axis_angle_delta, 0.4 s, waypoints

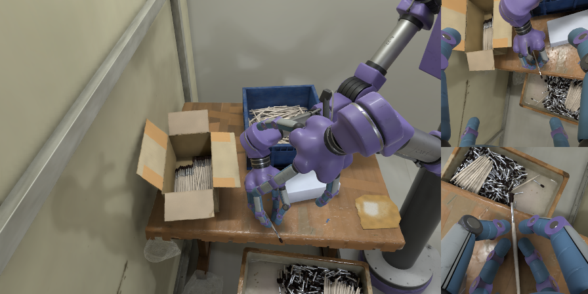R 707 -92 785, 10 52 -85, 58 -72 -38, 24, tips 0 -22 179, 22 0 179, 0 22 179, -22 0 178. L 735 13 1142, 6 -59 -80, -96 -24 11, 195, tips 0 110 179, 110 0 179, 0 -110 179, -110 0 179. Camera 1110 464 1710, -30 -68 -66, -89 45 -5

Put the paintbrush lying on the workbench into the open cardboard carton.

right position: -0.1 0.0 -0.4; gripper: 1.2; thumb: 0.0 0.7 0.0; index: -0.6 0.0 0.0; middle: 0.0 -0.6 0.0; ring: 0.4 0.0 0.0
left position: 0.0 0.0 0.0
